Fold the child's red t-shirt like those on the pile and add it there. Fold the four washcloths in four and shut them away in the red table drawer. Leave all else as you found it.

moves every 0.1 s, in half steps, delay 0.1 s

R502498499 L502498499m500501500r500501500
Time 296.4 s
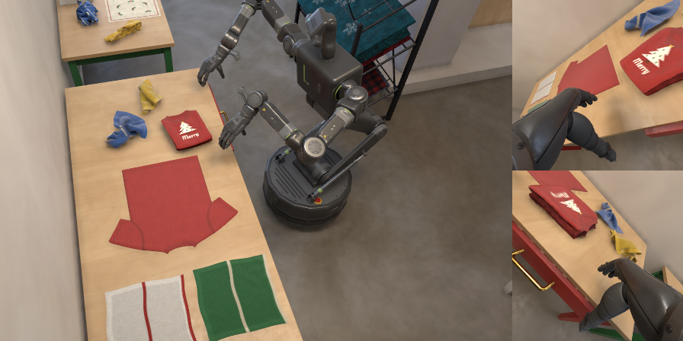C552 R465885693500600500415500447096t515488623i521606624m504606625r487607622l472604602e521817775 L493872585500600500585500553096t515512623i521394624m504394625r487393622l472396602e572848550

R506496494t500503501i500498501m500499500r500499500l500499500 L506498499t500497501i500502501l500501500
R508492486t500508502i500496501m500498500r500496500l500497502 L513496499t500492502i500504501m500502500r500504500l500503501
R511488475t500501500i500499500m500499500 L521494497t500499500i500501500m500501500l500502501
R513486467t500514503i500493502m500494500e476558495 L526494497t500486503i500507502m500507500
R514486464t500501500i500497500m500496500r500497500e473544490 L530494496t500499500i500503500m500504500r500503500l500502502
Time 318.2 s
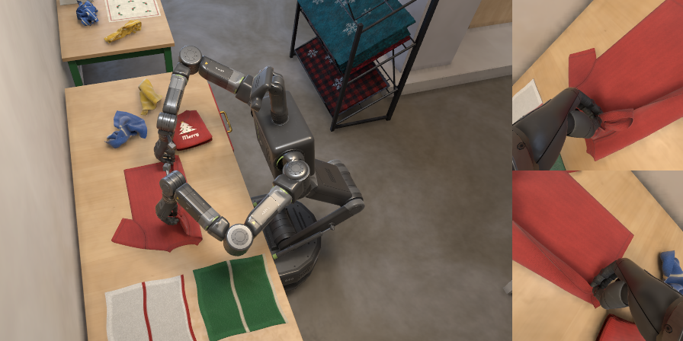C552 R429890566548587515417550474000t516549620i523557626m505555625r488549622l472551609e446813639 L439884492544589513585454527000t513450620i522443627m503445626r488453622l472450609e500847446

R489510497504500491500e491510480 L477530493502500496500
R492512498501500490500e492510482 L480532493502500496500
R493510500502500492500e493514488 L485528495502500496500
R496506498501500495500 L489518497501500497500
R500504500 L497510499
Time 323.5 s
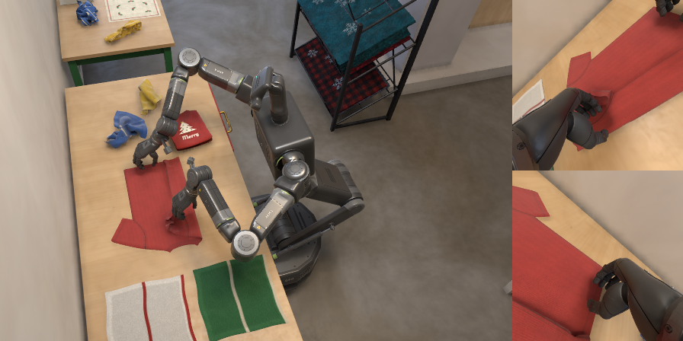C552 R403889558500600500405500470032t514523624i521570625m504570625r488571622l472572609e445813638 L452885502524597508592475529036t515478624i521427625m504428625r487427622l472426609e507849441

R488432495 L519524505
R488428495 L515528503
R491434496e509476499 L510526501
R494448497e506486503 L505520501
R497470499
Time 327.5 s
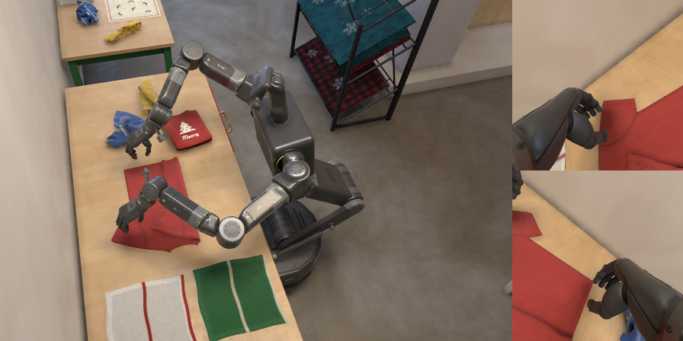C552 R399871557500600500405500470032t514523624i521570625m504570625r488571622l472572609e448805638 L401874480500600500595500530036t515478624i521428625m504428625r487427622l472426609e494843452

L493470500
hold
L503498501
hold
hold
R512500500t501499500i500502500m500501500r500501500l500502500 L522500499t500502500i500499500m500499500r500498500l500498500e513496486
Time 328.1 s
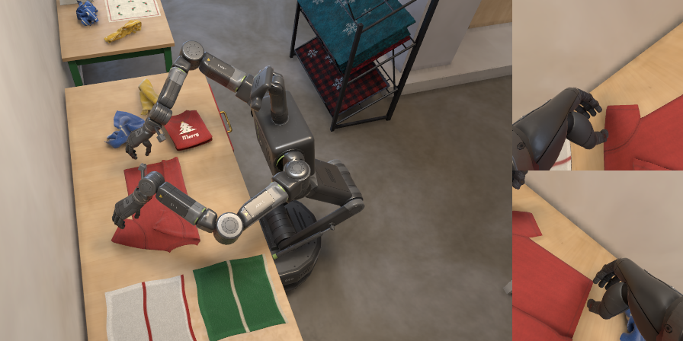C552 R399871557500600500405500470032t514523624i521570625m504570625r488571622l472572609e448805638 L399871480500600500595500530036t515478624i521428625m504428625r487427622l472426609e492841453

R523502500t501498500i500503500m500503500r500503500l500503500 L544502495t500503500i500498500m500497500r500497500l500497500
R537506499t500496500i500504500m500504500r500504500l500504500 L569506492499500498500t500504500i500497500m500496500r500496500l500496500
R543510498501500497500t500498500i500502500m500502500r500502500l500502500 L584510493501500497500t500502500m500498500r500498500l500498500
R543514498t500495500i500504500m500504500r500504500l500504500 L588516492t500504500i500496500m500496500r500496500l500496500
R541518499501500497500t500498500i500502500m500502500r500502500l500502500e498506501 L584518493502500496500t500502500i500498500m500498500r500498500l500498500
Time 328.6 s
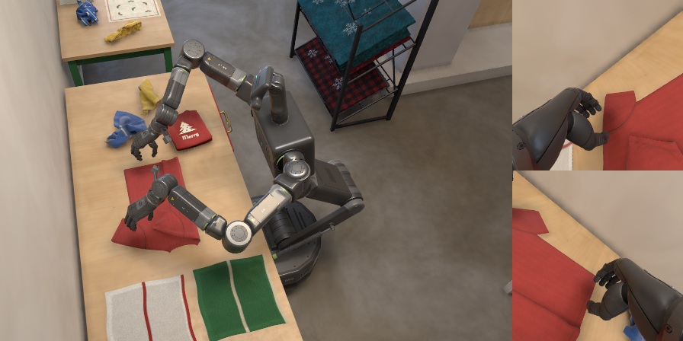C552 R406873556501600500405501470039t515520624i521574625m504574625r488574622l472576609e449804639 L413873479501600500595499530042t515482624i521425625m504424625r487424622l472422609e500842446

R539522500501500497500t500494500i500505500m500506500r500506500l500505500e496512500 L578522494t500506500i500495500m500495500r500495500l500495500
R537524499t500498500i500502500m500502500r500502500l500502500 L571522495501500495500t500502500i500498500m500498500r500499500l500498500
R532524500501500497500t500494500i500506500m500506500r500506500l501505500 L565524497t501506500i500494500m500494500r500495500l501496500
R532526500502500496500t500498500i500502500m500501500r500501500l500502500 L557526499t501502500i500498500m500498500r500498500l501498500e541506479
R528530500t500494500i500506500m500506500r500506500l501504500 L548528500501500497500t500506500i500494500m500494500r500494500l501495500
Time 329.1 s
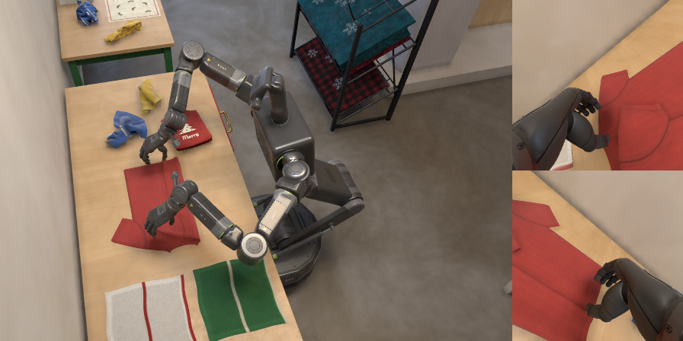C552 R415879556503600501405504470052t515513624i521581625m504581626r488581622l473583609e448806639 L432879477503600501595497530056t515488624i521418625m504417625r487418622l473416609e515846436

R523530500501500497500 L541530499
R520536502l500503500 L535536500501500497500l500497500
R517540502l500503500 L532540502m500499500
R517544502e487526494 L525542504
R513542502l500501500e490528494 L520542502
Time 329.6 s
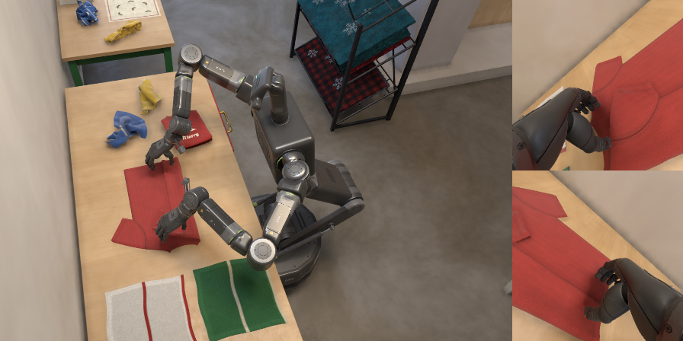C552 R420889556505600502405505470060t515509624i521585625m504585626r488585622l473588609e446809637 L440889478505600501595495530064t515492624i521414625m504414625r487414622l473411609e522849433

R508534502e491526496 L512536500
R503526501e493516492 L505526501
R503520501e495510496 L503520501
R503516501e495512496 L503516501
R501510502e497506499 L501508502
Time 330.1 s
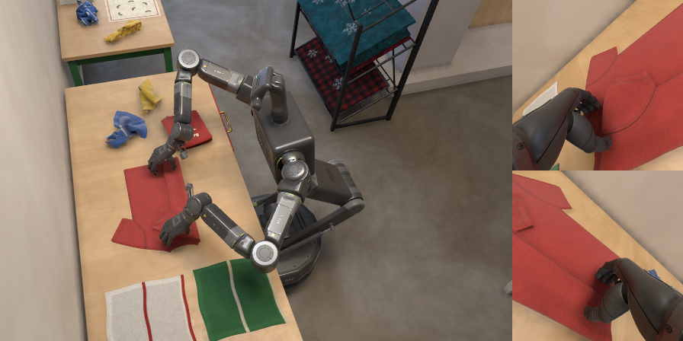C552 R421896556505600501405505470061t515509624i521585625m504585626r488585622l473588609e444814636 L442896477505600502595495530064t515493624i521414625m504414625r487414622l473412609e524852433

Re498506497 L501504502
hold
R501500502
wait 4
R503498501t500499500i500501500m500501500r500501500l500501500 Lt500502500i500498500m500498500r500498500l500498500
R504498502t500497500i500503500m500503500r500503500l500502500 L504498502t500503500i500497500m500497500r500497500l500497499
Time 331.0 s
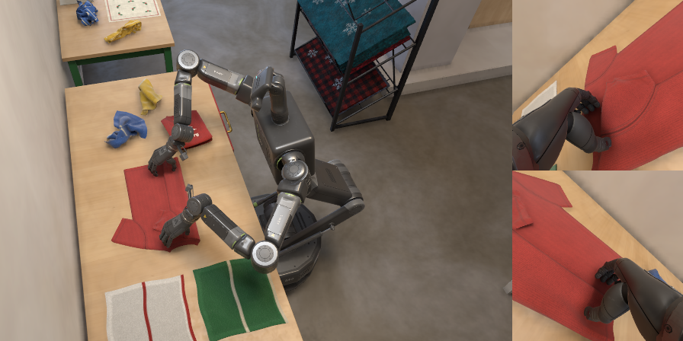C552 R421897556505600502405505470061t515509624i521585625m504585625r488585622l473588609e444814636 L442897477505600501595495530064t515493624i521414625m504413625r487413622l473411609e524852433

R505498501m500504500r500503500l500501500 L506498503t500504500i500496500m500495500r500496500l500497499
R506498503m500504500l500501500 L508498502
R506498503t500496500i500503500m500506500r500503500l500503499 L508498502t500505500i500496500m501493500r500496500l499495498
R506498503t500497500 L508498502t500503500l500497499
R506498503t500495500i500504500m500506499r500504500l500504499 L509498504t500505500i500495500m500492499r500495500l500495498
